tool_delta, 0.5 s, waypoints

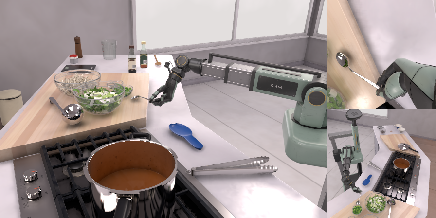R -45 550 1316, -79 23 -56, 19 97 13, 0, tips 16 42 124, 24 55 126, 6 53 124, -10 41 57. Camera 637, 1 41 91, 100 -1 0

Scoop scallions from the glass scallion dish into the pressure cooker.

R516399509506498527500t501518493i498489495m500495497r500502498
